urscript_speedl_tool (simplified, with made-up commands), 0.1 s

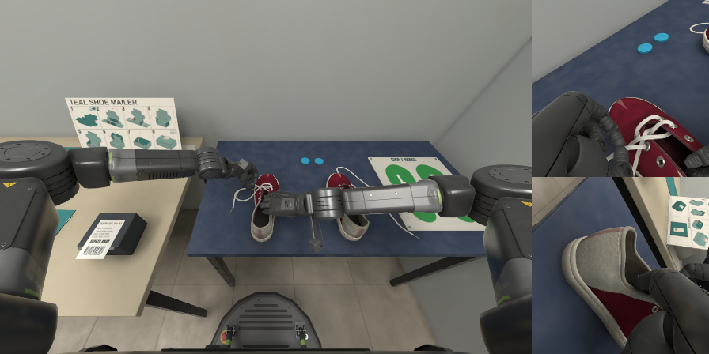R 54 546 313, 6 91 42, -99 0 13, 96, tips 15 -12 123, 21 106 124, 4 107 125, -13 107 122, -28 105 102. L -43 521 413, 34 93 -15, -35 -2 -94, 0, tips 18 -39 107, 19 -51 108, 7 -43 68, -10 -41 60, -22 -40 54. Base. Head 0 46. Camera 602, 0 76 66, 100 0 0

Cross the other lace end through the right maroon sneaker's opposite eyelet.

right: speedl(in_tool([0.000, 0.000, 0.000, 0.00, 0.00, 0.00]), a=5)
right: rq_move(0)
right: set_thumb([0.000, 0.000, 0.000])
right: set_index([0.000, 0.000, 0.000])
right: set_middle([0.000, 0.000, 0.000])
right: set_ring([0.000, 0.000, 0.000])
right: set_little([0.000, 0.000, 0.000])
left: speedl(in_tool([0.016, -0.011, 0.013, -0.13, -0.19, 0.58]), a=5)
left: rq_move(255)
left: set_thumb([0.000, 0.000, 0.000])
left: set_index([0.000, 0.000, 0.000])
left: set_middle([0.000, 0.000, 0.000])
left: set_ring([0.000, 0.000, 0.000])
left: set_little([0.000, 0.000, 0.000])
set_base([0.000, 0.000, 0.00])
set_head([0.00, 0.00])
